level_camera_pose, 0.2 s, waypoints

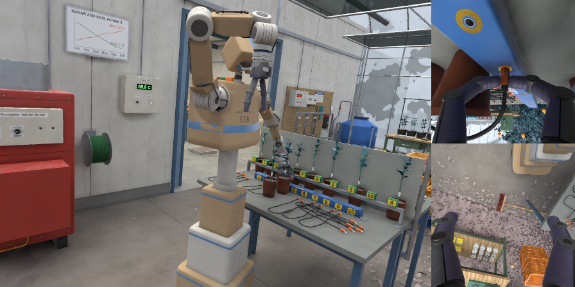R 139 44 953, 0 100 0, 52 0 86, 126, tips 0 -74 146, 0 74 147. L 547 564 1841, 18 81 -56, 93 5 37, 7, tips 0 15 128, 0 -9 131. Base. Camera 625, 2 18 98, 100 -9 0
R535511488500600500552500586126t500500500i500500500 L637641710518581444593505537007t500500500i500500500 B500500500

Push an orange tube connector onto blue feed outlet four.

R535511489500600500552500586126 L637641710518581444593506537000t500494497i500512494
